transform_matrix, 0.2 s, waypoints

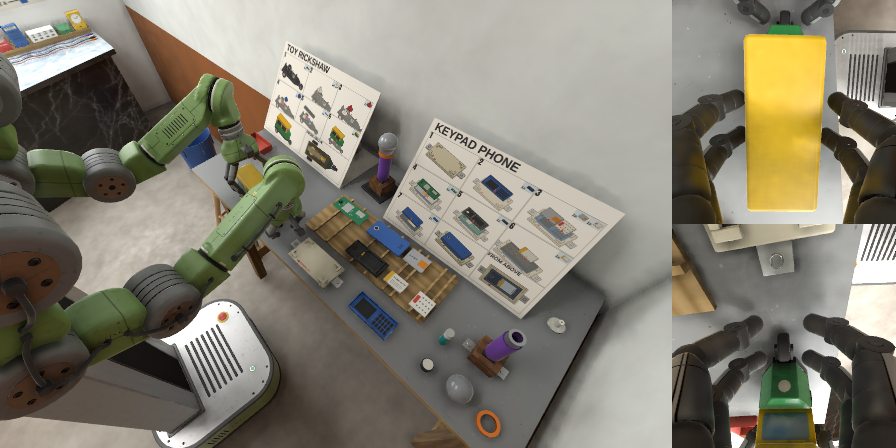R 439 -32 32, 0 31 -95, -100 1 0, 33, tips 18 -25 147, 18 24 147, -18 24 147, -18 -24 147. L 440 95 81, 0 -34 -94, -100 1 0, 69, tips 18 45 146, 18 -41 146, -18 -41 146, -18 41 146. Base. Camera 255 -529 721, 35 47 -81, 79 -61 -1
right matrix: -0.007 -1.000 0.002 0.439 -0.951 0.007 0.310 -0.032 -0.310 0.001 -0.951 0.032; gripper: 0.033; thumb: 0.018 -0.025 0.147; index: 0.018 0.024 0.147; middle: -0.018 0.024 0.147; ring: -0.018 -0.024 0.147
left matrix: -0.009 -1.000 -0.003 0.440 -0.939 0.009 -0.344 0.095 0.344 0.000 -0.939 0.081; gripper: 0.069; thumb: 0.018 0.045 0.146; index: 0.018 -0.041 0.146; middle: -0.018 -0.041 0.146; ring: -0.018 0.041 0.146
base: 0.000 0.000 0.000

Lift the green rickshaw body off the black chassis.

right matrix: -0.014 -1.000 0.008 0.439 -0.950 0.016 0.311 -0.032 -0.311 -0.004 -0.951 0.025; gripper: 0.016; thumb: 0.018 -0.016 0.147; index: 0.018 0.015 0.147; middle: -0.018 0.015 0.147; ring: -0.018 -0.015 0.147
left matrix: -0.014 -1.000 -0.004 0.440 -0.940 0.015 -0.341 0.096 0.341 -0.001 -0.940 0.078; gripper: 0.054; thumb: 0.018 0.036 0.146; index: 0.018 -0.033 0.146; middle: -0.018 -0.033 0.146; ring: -0.018 0.033 0.146
